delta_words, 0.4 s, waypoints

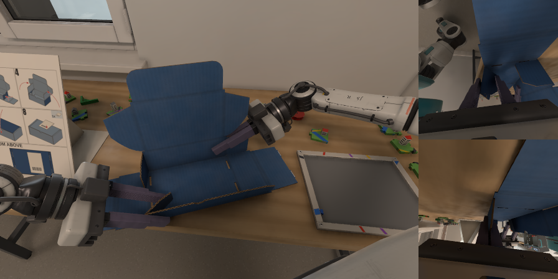R 20 405 365, -85 46 -26, 25 -9 -96, 3. L -102 405 190, 74 64 20, -25 0 97, 42. Base. Camera 442, 0 71 70, 100 0 0

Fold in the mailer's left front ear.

R down 1 near 1 tipaway 0 close 3 L left 25 up 18 away 6 tipaway 0 open 3 B500500500
